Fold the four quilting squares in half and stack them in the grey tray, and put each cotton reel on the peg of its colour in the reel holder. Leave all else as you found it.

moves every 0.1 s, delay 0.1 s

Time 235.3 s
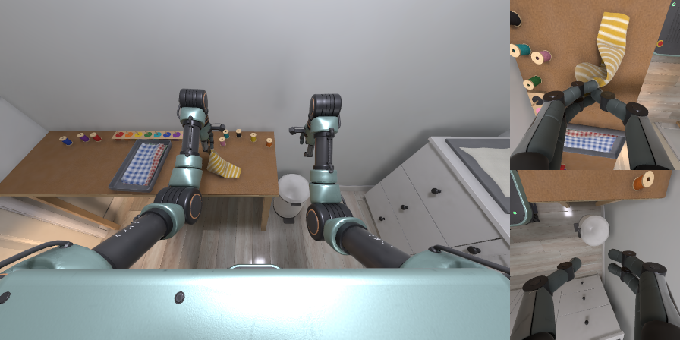C557 R550633365505598521499479598039t500471645i512527646m488527646e548615283 L448640369495600506501506400000t500503642i512495645m488495645e448607290 E500556

L480514499496500502500
L480514499
L481513499500500501500i500514493
L480513499
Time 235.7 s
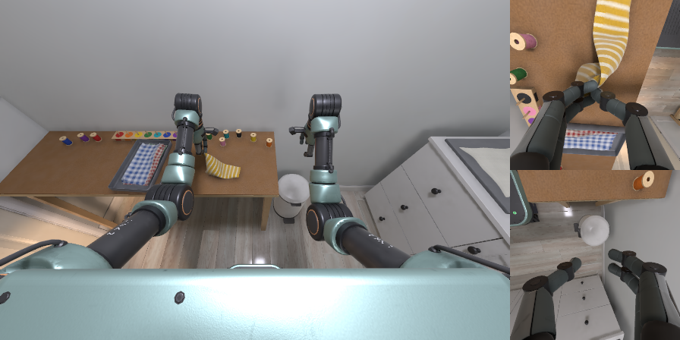C557 R550633365505598521499479598039t500471645i512527646m488527646e548615283 L439646369493600500501500400000t500503642i512495645m488494645e443606292 E500556

L481513499500500501500
L481513499500500502500
L481512499
L481511499
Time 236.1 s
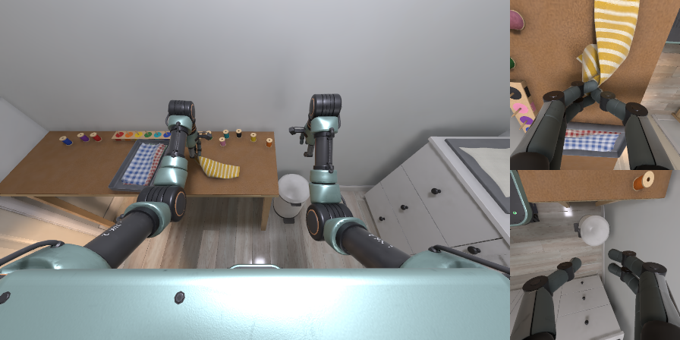C557 R550633365505598521499479598039t500471645i512527646m488527646e549615283 L431652370491600500501500400000t500503642i512495645m488495645e438607291 E500556

L482510499501500501500
L483509499
L483509499
L483508499
